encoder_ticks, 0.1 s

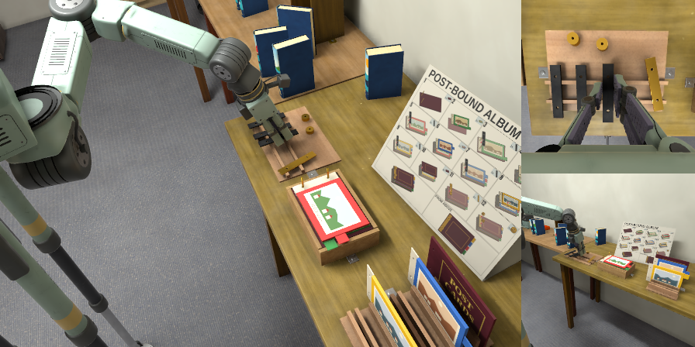R joints -65 105 97 126 97 63 -50, 693 4 47, 31 -7 -95, -24 -97 0, 18. Torso joints 592. Camera 281 -781 817, 28 65 -71, 84 -53 -15
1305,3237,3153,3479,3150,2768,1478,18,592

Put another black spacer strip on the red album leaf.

1316,3264,3108,3483,3104,2792,1467,0,592
